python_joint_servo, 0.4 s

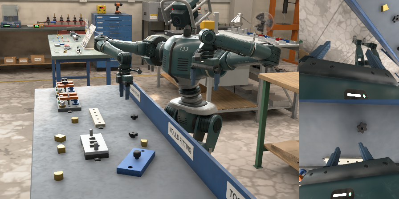R joints 100 56 -104 136 -90 82 95, 314 -186 120, 1 0 -100, 26 97 0, 57. L joints 148 77 -123 117 -69 105 -140, 339 359 285, 0 0 -100, 0 -100 0, 110. Torso joints 445. Base. Camera 1629 1293 666, -69 -67 -27, -70 71 2
right.servo_j([1.752, 0.975, -1.814, 2.374, -1.578, 1.432, 1.650])
right.gripper.move(0.057)
left.servo_j([2.579, 1.343, -2.153, 2.047, -1.200, 1.837, -2.450])
left.gripper.move(0.110)
torso.move(0.445)
base.move(0.000, 0.000, 0.000)

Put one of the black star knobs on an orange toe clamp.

right.servo_j([1.659, 0.708, -1.858, 2.342, -1.690, 1.354, 1.870])
left.servo_j([2.576, 1.346, -2.155, 2.053, -1.203, 1.832, -2.448])
torso.move(0.447)
